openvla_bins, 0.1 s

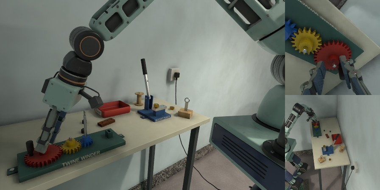R -257 121 442, -45 86 23, 3 27 -96, 34. Camera 316, 5 -96 -27

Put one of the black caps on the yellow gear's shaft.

131 120 139 128 134 129 62
